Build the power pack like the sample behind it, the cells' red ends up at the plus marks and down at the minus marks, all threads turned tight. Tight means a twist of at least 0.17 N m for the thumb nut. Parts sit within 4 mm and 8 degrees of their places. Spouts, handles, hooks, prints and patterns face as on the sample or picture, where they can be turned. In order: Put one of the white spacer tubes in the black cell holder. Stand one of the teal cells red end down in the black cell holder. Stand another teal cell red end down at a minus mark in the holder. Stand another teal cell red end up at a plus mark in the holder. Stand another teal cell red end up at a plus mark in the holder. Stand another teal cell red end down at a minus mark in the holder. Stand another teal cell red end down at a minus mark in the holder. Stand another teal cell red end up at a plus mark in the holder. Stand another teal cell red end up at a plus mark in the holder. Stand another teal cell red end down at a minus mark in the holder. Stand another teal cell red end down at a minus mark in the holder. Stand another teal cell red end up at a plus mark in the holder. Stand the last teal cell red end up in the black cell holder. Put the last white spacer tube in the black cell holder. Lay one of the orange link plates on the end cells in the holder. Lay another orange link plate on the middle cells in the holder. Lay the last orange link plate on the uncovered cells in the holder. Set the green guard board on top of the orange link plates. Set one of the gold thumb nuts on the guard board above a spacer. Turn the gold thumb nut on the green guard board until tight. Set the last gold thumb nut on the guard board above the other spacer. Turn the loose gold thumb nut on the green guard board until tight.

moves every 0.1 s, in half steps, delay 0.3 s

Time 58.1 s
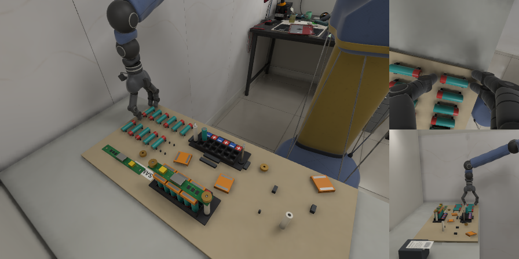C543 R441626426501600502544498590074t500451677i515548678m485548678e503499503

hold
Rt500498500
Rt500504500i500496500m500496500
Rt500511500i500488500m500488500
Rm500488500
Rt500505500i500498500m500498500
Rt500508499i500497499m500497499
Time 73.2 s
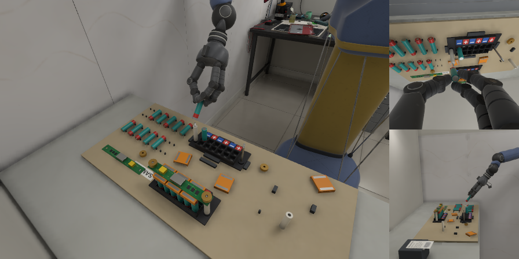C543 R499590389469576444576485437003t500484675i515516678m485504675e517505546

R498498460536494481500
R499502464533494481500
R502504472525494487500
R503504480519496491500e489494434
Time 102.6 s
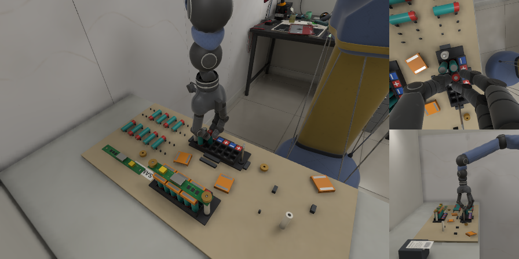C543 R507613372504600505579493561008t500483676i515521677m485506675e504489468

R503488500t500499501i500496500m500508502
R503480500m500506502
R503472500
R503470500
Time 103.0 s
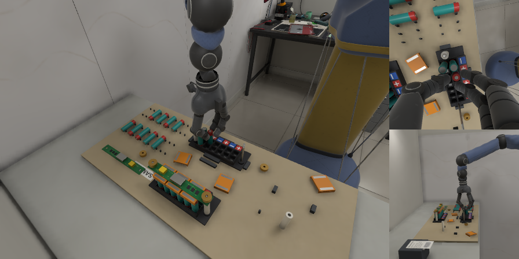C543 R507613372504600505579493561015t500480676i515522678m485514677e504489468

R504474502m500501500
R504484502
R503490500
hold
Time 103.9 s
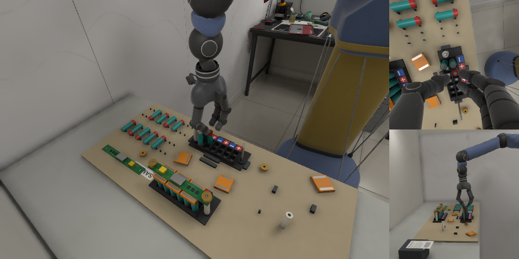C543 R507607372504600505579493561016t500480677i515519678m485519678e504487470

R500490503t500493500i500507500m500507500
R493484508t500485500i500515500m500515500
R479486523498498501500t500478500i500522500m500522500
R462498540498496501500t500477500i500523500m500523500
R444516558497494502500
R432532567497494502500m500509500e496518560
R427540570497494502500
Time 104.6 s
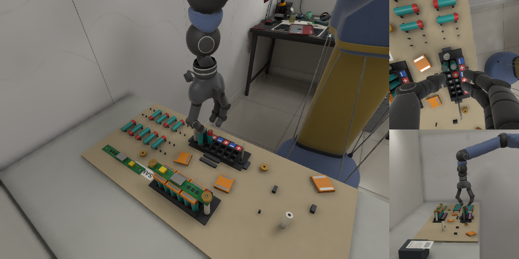C543 R504605374504600504578494562043t500466677i515532678m485532678e503487473

R429538566497492502500
R436538561498494504500
R449534552498496504500
R468524534500496503500
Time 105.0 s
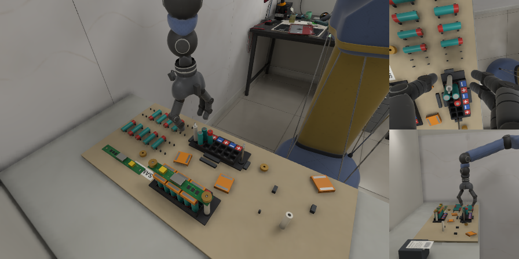C543 R490611387503600502575496566074t500451677i515547678m485547678e503490486

R486514518
R496506505
R501500502498500501500
R503496500
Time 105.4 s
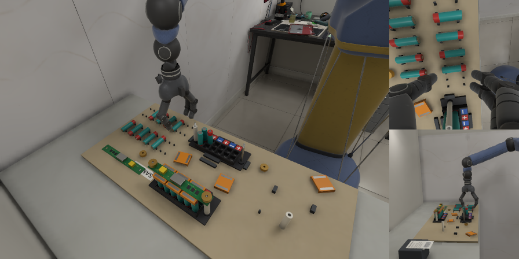C543 R478619398502600502573498569074t500450677i515548678m485548678e503495494

hold
hold
hold
hold
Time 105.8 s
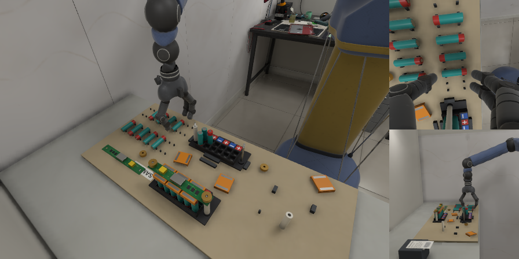C543 R477621399501600501572498569074t500450677i515548678m485548678e503496495

R503502500
R503510500
R504518499
R504522499502498499500e498502477
R503518500
R503510500
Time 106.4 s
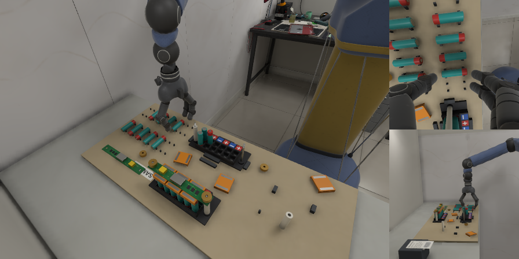C543 R477622399501600501572498569074t500450677i515548678m485548678e503496495

hold
hold
hold
Rt500504500i500496500m500496500
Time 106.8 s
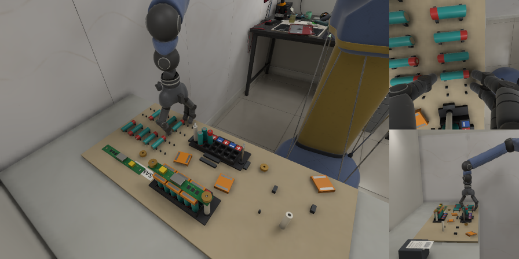C543 R477626398502600502572497570074t500451677i515548678m485548678e502496492

Rt500512500i500488500m500488500
R504498502t500512500
Rt500502500i500499500m500500499
Rt500502499i500501500m500500499
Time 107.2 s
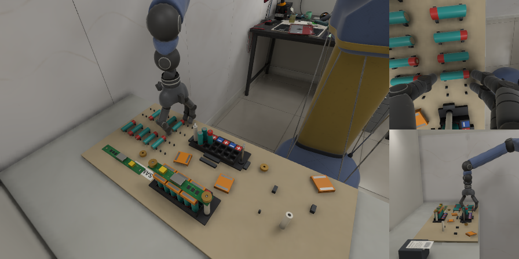C543 R477626398502600501572498570072t500451677i515546678m485546678e502496493

Rt500503499m500499500
Rt500508499i500494500m500494500
R504492502t500508499i500494499m500493500
R504486502t500509499i500493499m500493499
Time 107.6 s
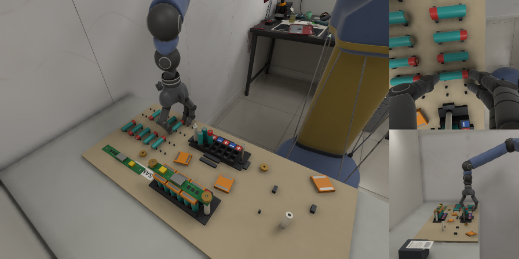C543 R478626399502600501572498570063t500456677i515541678m485541678e502496493

R513478501t500509499i500490499m500493499
R527474503501498502500t500510498i500488498m500494499
R550478508501496502500m500496499
R571484510500494500500i500487498m500497500
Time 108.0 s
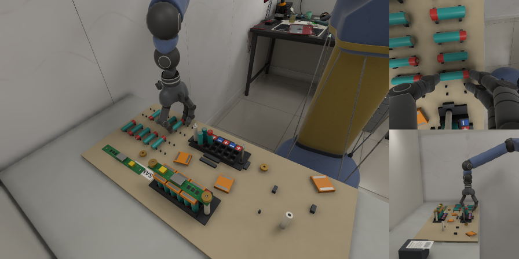C543 R478624399502600502572497570056t500460676i515541678m485534677e503496494

R581494510500492500500i500486498m500498500
R580500508500492500500
R565506507499494498500e501502502
R545510504499496498500
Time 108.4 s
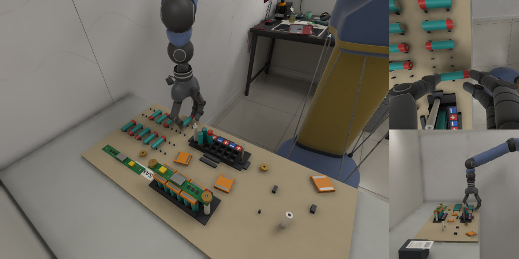C543 R490622400501600502569498572053t500460676i515541678m485531677e503496497

R524512502
R508514504
R503508500
R502504499
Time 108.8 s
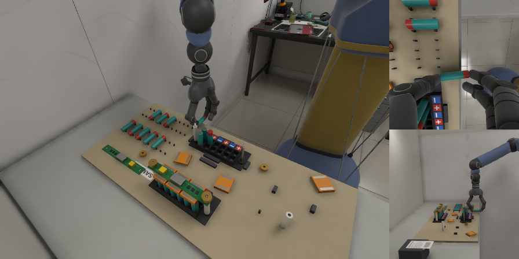C543 R502624401501600501566499575053t500460676i515541678m485530677e503496499

hold
hold
hold
hold
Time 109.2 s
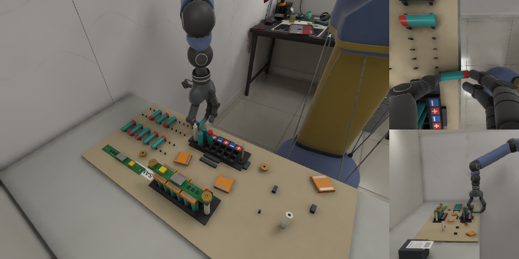C543 R502626401501600501566498575053t500460676i515541678m485530677e503497499

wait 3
Rt500505499i500493499
Rt500499500i500499500
Rt500498500i500501500m500502500
Rt500497500i500503500m500503500
Rt500497500i500504500m500505500
Rt500495500i500506500m500511501
Rt500497500i500502500m500511501
Rt500498500i500499500m500509501
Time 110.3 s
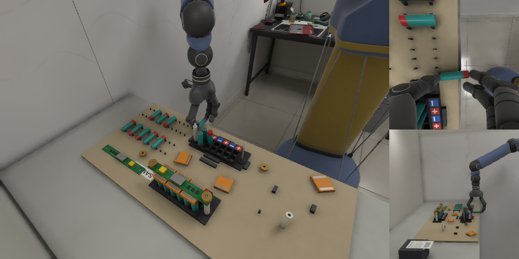C543 R502626401501600501566498575058t500458676i515544679m485532677e503497499

hold
hold
R503494500
R503490500m500501500
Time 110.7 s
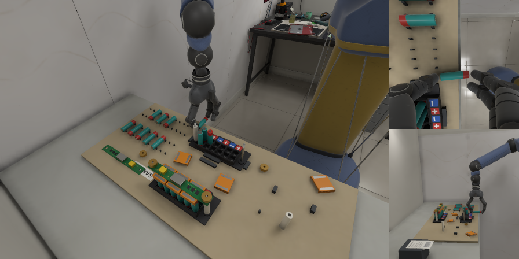C543 R502626401501600501566498575068t500454676i515546679m485544678e503497499

R504482502
R504476502
R503476500
R503480500
R503486500
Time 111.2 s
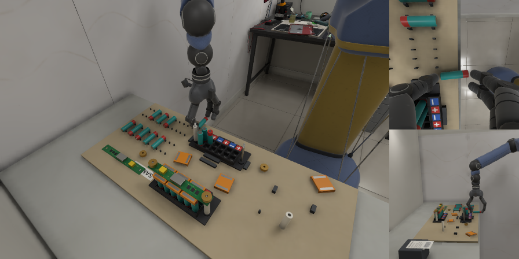C543 R502625401501600501566498575068t500454676i515545679m485544678e503497499

hold
hold
hold
hold
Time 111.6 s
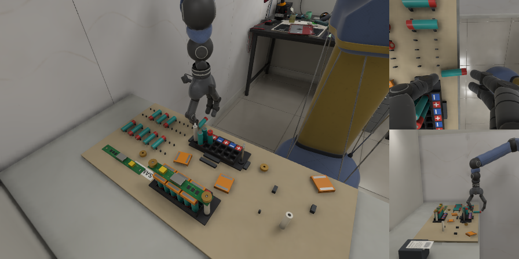C543 R502621401501600501566498575068t500454676i515545679m485544678e503496500

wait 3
R501496502498504501500t500508500i500491499m500492500
R502496503494508502500t500512500i500488499m500488500
R506494508486514505500t500512500i500488500m500488500
R507494512482520506500t500512500i500488500m500488500
R506494515478524506500t500507500i500493500m500494500
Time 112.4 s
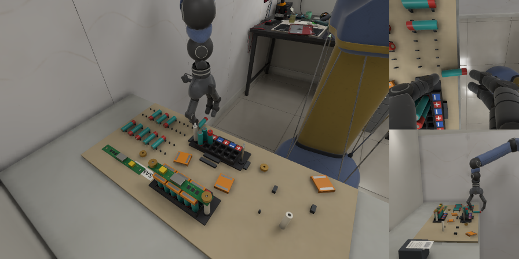C543 R502621401501600500568499574061t500458676i515541678m485541678e503496501

R506496515476526508500t500503499i500498499m500497499
R508494514475526506500t500502500i500497500m500497500
R507494512475526506500i500498500m500498500
R507494512474528509500t500505499i500496499m500496499
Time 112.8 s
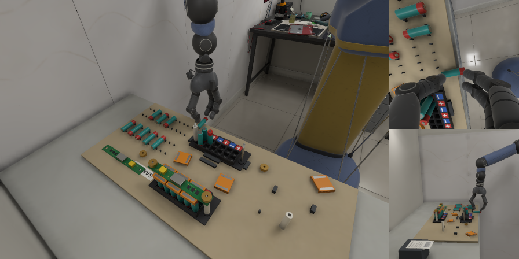C543 R502620403495599487578512561035t500471676i515529678m485529678e505500514

R508496514474528509500t500502500i500498500m500497500
R508496514475526506500t500502500m500498500
R508498514474524504500t500504499i500496499m500496499
R507500512472524503500t500500501i500500501m500500501
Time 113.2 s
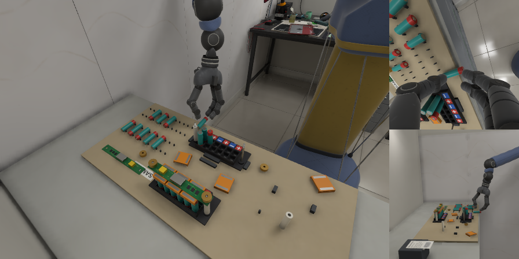C543 R503620405485594471587527541029t500474676i515526677m485526677e510505531

R507500512471524501500t500503500i500497500m500497500
R508502514468522501500t500499500i500501500m500501500
R508504514467520499500t500499500i500499500m500501500
R506506515468518496500
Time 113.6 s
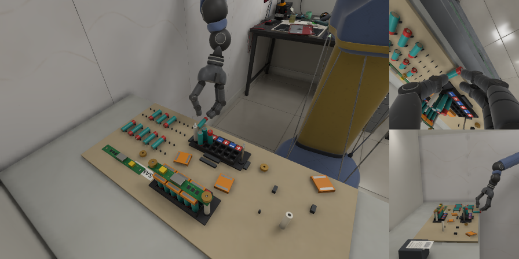C543 R504620408474586455593535514026t500476676i515524678m485523678e519510550

R507504512466518498500i500500501
R507506512466518498500
R507506512466520498500e524500532
R507506512466520498500e507486510
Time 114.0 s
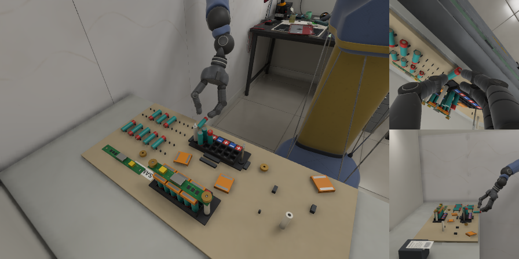C543 R505621410468576443594535494026t500475676i515524678m485524678e525513560

R507506512468518496500e496484495
R507506510468516496500e488490484
R506506508465516496500e476492468
R505508506464514494500
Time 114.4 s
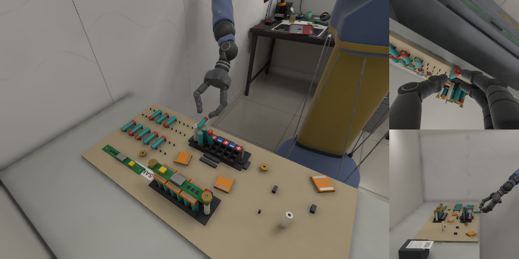C543 R505622413460562432592528472026t500475676i515524678m485524678e530512567

R505510504464510494500
R504510502463508493500
R504510502463508493500
R503508500464508491500
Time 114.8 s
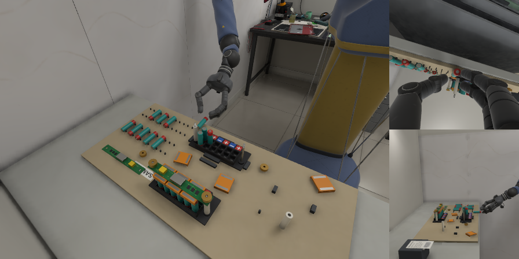C543 R506623414455546424589515456026t500475676i515524678m485524678e526511561

R504508499464508491500
R506510498463508493500
R505510496465508493500
R504508495475506496500
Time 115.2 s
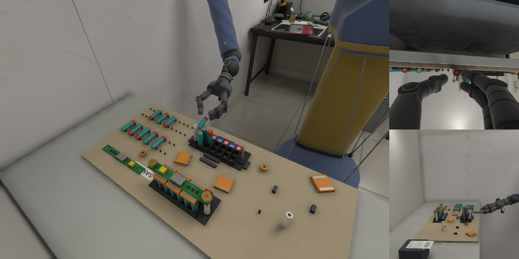C543 R506625414452528417586496449026t500475676i515524678m485524678e517514546

R504502495482504499500e489546444
R504500495484504499500e497540472
R504502495486504498500e503538490
R502502493488502497500e506536498
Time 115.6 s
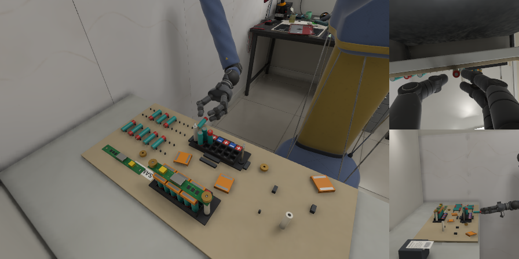C543 R505627414449511415583479448026t500475676i515524678m485524678e510525524

R497500490489502498500e508534504
R495500489489502498500e509532509
R496498491490500497500e509528506
R498498494493500498500e505516504
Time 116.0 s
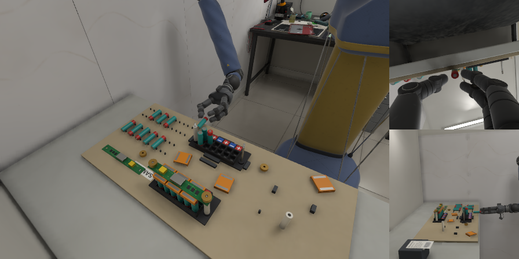C543 R505627413448505415582473449026t500475676i515524678m485524678e510531523

hold
R502496499
hold
hold
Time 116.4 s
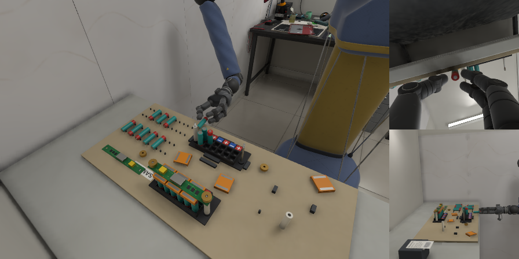C543 R504628411447501415581469450026t500475676i515524678m485524678e512536525

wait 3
Rt500504500i500494499m500496500
hold
Rm500496500
Rt500504500i500495500m500496500
Rm500496500
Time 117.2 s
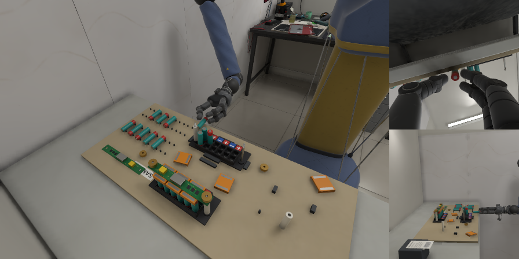C543 R504627411447501415581469450021t500478676i515520678m485522678e512536525

Rt500504500i500496500m500496500
Rt500499500i500500501m500495500
Ri500501500
Rm500495500
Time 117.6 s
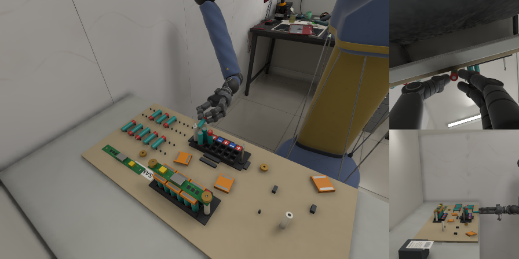C543 R504627411447501415581469450014t500481676i515517678m485518678e512536525

Ri500500499m500495500
Rm500495500
Rm500495500
Rt500502500i500498500m500499500
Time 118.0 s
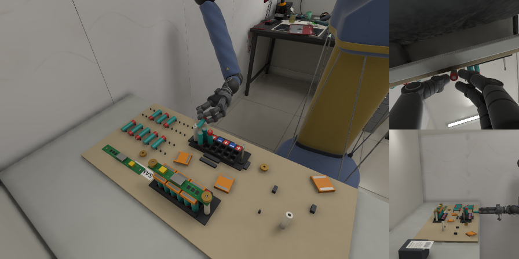C543 R504627411447501415581469450013t500480676i515517678m485513678e512536525

Rt500506498i500495498m500498498
Rt500504500i500496500m500498500
Rt500501500i500499500m500499500
Rt500503499i500496499m500497499
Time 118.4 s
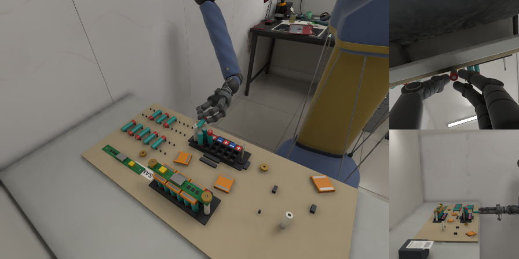C543 R504627411447501415581469450009t500480676i515516678m485508678e512536525

Rt500507497i500493497m500494498
Rm500494498
Rt500508497i500492497m500495498
R503494500
